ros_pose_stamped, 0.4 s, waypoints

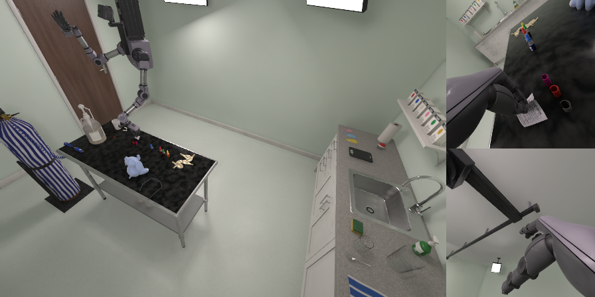R 485 -127 1859, -10 99 2, 26 1 97, 96, tips 15 -12 123, 26 105 124, 5 106 125, -16 106 122, -40 102 103. L 335 429 946, 1 0 -100, 68 -74 0, 0, tips 13 -37 126, 21 -49 125, 5 -49 126, -11 -47 122, -28 -49 110. Base. Camera 616 2090 2150, -50 -55 -67, -78 63 6
right_pose: {position: {x: 0.4848, y: -0.1272, z: 1.8592}, orientation: {x: -0.054, y: -0.699, z: -0.701, w: 0.129}}
right_gripper: {position: 0.0960}
right_thumb: {thumb_x: 0.0151, thumb_y: -0.0121, thumb_z: 0.1231}
right_index: {index_x: 0.0259, index_y: 0.1055, index_z: 0.1244}
right_middle: {middle_x: 0.0050, middle_y: 0.1064, middle_z: 0.1253}
right_ring: {ring_x: -0.0161, ring_y: 0.1062, ring_z: 0.1217}
right_little: {little_x: -0.0397, little_y: 0.1020, little_z: 0.1032}
left_pose: {position: {x: 0.3349, y: 0.4290, z: 0.9459}, orientation: {x: 0.932, y: 0.363, z: 0.003, w: 0.000}}
left_gripper: {position: 0.0000}
left_thumb: {thumb_x: 0.0132, thumb_y: -0.0374, thumb_z: 0.1260}
left_index: {index_x: 0.0206, index_y: -0.0492, index_z: 0.1252}
left_middle: {middle_x: 0.0050, middle_y: -0.0485, middle_z: 0.1259}
left_ring: {ring_x: -0.0108, ring_y: -0.0472, ring_z: 0.1219}
left_little: {little_x: -0.0284, little_y: -0.0488, little_z: 0.1097}
base: {forward: 0.0000, left: 0.0000, turn_left: 0.000}

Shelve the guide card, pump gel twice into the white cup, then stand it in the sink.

right_pose: {position: {x: 0.4847, y: -0.1272, z: 1.8586}, orientation: {x: -0.054, y: -0.699, z: -0.701, w: 0.129}}
right_thumb: {thumb_x: 0.0150, thumb_y: -0.0120, thumb_z: 0.1231}
right_index: {index_x: 0.0259, index_y: 0.1054, index_z: 0.1244}
right_ring: {ring_x: -0.0161, ring_y: 0.1062, ring_z: 0.1218}
left_pose: {position: {x: 0.1921, y: 0.3720, z: 0.9695}, orientation: {x: 0.935, y: 0.339, z: 0.020, w: 0.101}}
left_thumb: {thumb_x: 0.0172, thumb_y: -0.0626, thumb_z: 0.1167}
left_index: {index_x: 0.0195, index_y: -0.0389, index_z: 0.1209}
left_middle: {middle_x: 0.0050, middle_y: -0.0421, middle_z: 0.1225}
left_ring: {ring_x: -0.0108, ring_y: -0.0474, ring_z: 0.1219}
left_little: {little_x: -0.0287, little_y: -0.0487, little_z: 0.1097}
base: {forward: -0.0001, left: 0.0001, turn_left: 0.000}
